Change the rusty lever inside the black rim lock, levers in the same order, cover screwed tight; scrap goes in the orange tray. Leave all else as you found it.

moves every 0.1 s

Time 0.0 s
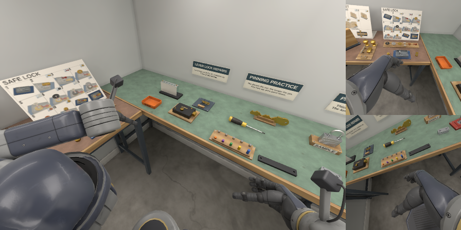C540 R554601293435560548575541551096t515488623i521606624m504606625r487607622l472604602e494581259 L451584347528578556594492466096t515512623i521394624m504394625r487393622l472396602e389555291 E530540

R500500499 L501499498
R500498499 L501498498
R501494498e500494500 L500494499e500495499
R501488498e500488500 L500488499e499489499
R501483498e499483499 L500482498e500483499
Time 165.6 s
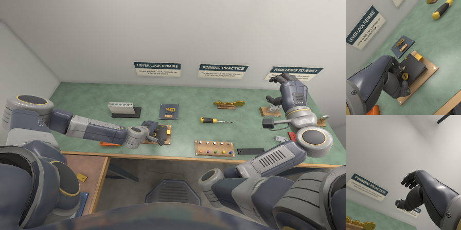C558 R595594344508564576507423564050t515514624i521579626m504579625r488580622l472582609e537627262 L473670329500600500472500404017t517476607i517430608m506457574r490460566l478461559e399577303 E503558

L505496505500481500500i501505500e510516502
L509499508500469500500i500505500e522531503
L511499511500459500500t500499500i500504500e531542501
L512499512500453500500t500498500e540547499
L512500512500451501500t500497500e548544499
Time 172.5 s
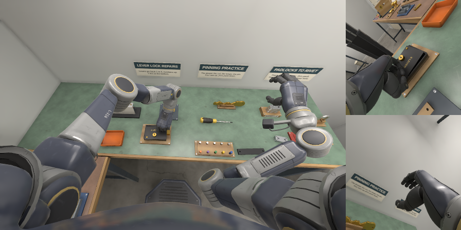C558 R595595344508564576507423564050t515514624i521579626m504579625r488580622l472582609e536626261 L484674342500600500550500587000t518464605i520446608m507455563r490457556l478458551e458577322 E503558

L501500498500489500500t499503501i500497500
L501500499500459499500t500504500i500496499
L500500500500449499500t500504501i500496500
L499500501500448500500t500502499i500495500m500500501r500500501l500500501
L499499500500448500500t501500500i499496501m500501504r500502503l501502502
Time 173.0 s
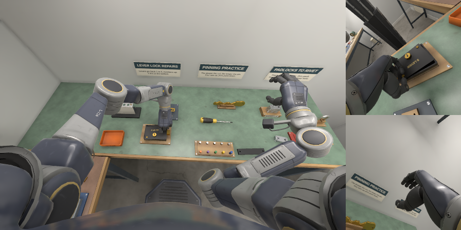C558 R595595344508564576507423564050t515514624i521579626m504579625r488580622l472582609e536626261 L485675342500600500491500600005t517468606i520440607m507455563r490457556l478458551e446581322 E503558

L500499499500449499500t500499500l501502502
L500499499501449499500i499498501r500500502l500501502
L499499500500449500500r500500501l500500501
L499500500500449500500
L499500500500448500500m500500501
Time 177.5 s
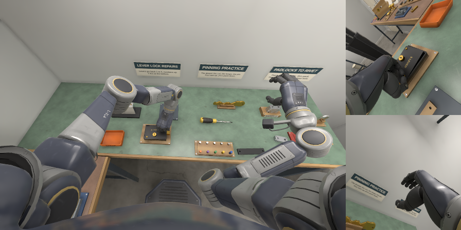C558 R595595344508564576507423564050t515514624i521579626m504579625r488580622l472582609e536626262 L485674342500600500536500593000t517464606i519445608m507456568r490459561l479460555e455579322 E503558

L499501501500443500500t501495498i501507496m500500499r500499498l500500499
L499501501500443500500
L499500501500443500500t502494498i502508495m500500498r500499498l500499498
L498500501500442499500
L498501501500442499500t502493497i502509494m500500498r500500498l500499498
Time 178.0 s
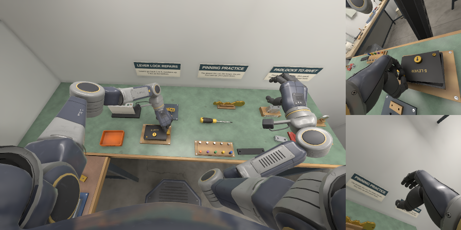C558 R595595344508564576507423564050t515514624i521579626m504579625r488580622l472582609e536626262 L485674342500600500438499578000t517464605i520445608m507456566r490458559l478459553e428581319 E503558

L497501500500442500500e446496480
L497501500500443500500t502492497i501510494m500499498r500499498
L497500500500446499500
L497500499500449499500
L497500499500459499500
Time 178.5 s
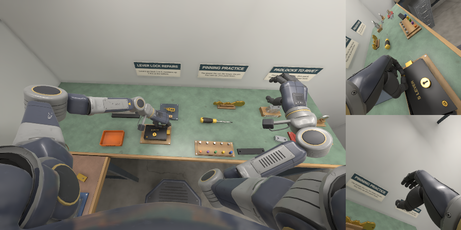C558 R595595344508564576507423564050t515514624i521579626m504579625r488580622l472582609e536627262 L485674343499600501401499489000t517464605i519445608m507455563r490457556l478459552e408574312 E503558

L498501498500472499500
L499501498499480499500
L499501498499483499500
L499500498500483500500e520481513
L499500498500482500500e514490508
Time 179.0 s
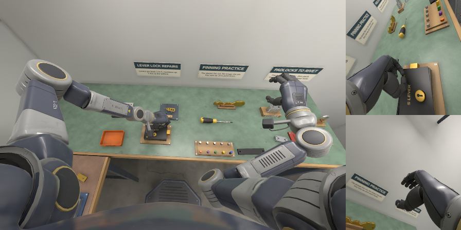C558 R595594344508564576507423564050t515514624i521579626m504579625r488580622l472582609e537627261 L485674343501600501413501451000t517464606i519445608m507455563r490457556l478459552e416561319 E503558

L499501498500481500500e508497504
Re498498504 L499500499500471500500e507504503
L499501499500458500500e500519498
L499501498499450500500e487545486
L499501497499446500500e488562478
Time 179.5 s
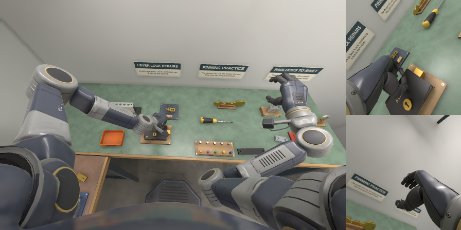C558 R595594344508564576507423564050t515514624i521579626m504579625r488580622l472582609e536626262 L485674343501600501458501409000t517464606i519446608m507455563r490457556l478459552e415570317 E503558

L499501497499444500500
L499501497499443500500e525550490
L500501497499443500500
L501501497500443500500m500500499l500500499e540537493
L501502497500442500500t501496498i501504497
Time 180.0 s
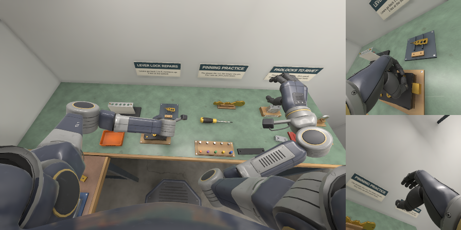C558 R595594344508564576507423564050t515514624i521579626m504579625r488580622l472582609e536626262 L484674342500600500558500418000t517464606i519445608m507455563r490457556l478459551e427596311 E503558

L501502498500443500500t501500500i501500500m500500501l500500501e543523494
L501502497500458500500t501502500i500498500m500500501l500500501
L501501498500480500500t500504501i499497500
Lt500505500i499496500
Lt500502500
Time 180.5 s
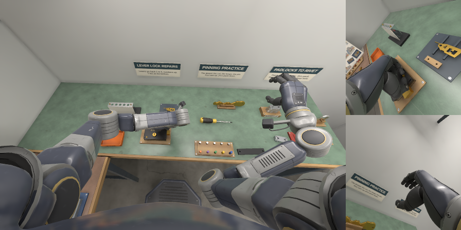C558 R595595344508564576507423564050t515514624i521579626m504579625r488580622l472582609e536626261 L484674341501600499594499465004t517468606i518442607m507455564r490457556l477459552e439603309 E503558

Li500497501
hold
L499500500501505500500i500499500
L499500501501525500500e483493503
L499499501501546500500
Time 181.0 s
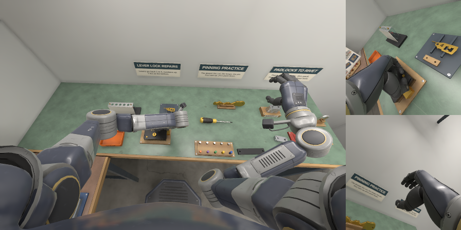C558 R595595344508564576507423564050t515514624i521579626m504579625r488580622l472582609e536626262 L484674342500600500587500450006t517468606i519440607m507455563r490457556l477459552e436601309 E503558

L498499500500555500500i499498500m500501501r500501501l501500501e461476506
L498499500500555500500m500501504r500502503l501501502
L499500500500555500500m500500506r500501503l501501503e463463508
L500500499500556500500m499500506r500501506l501503503e468458508
L500499500500556500500m499500505r500501505l501502503e470461502
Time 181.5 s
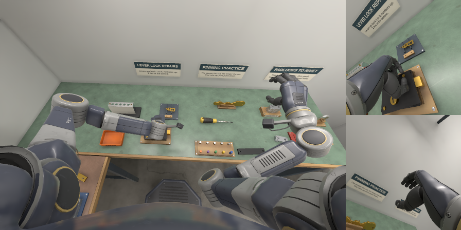C558 R595594344508564576507423564050t515514624i521579626m504579625r488580622l472582609e536626262 L484674342500600500500500400006t517468606i518438608m507456569r490459560l478460555e416584313 E503558

L501499500500555500500m500501504r500501505l501501503
L502499500500555499500r500500502
L502499500500556499500r500500502
L503498500500556499500i500503499l500500501
L505498498499556499500i500503498m500500501l500500502e522479515
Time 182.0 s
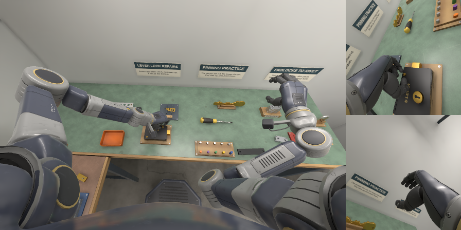C558 R595595344508564576507423564050t515514624i521579626m504579625r488580622l472582609e537627261 L484675343499600501414500450008t517468606i517434609m507457573r490459565l479461558e413564317 E503558

L507498495499556499500t501497499i501505497m500500499r500500499l500499500e522496511
L507499491499557499500t501495498i502507496m500500497r500500497l501499498e518515506
L507499488499558499500t501494498i502509496e515532501
L505499485498558501500m500500497r500500497l501500497e523538501
L502500481498558502500m500500497r500500497e539529506
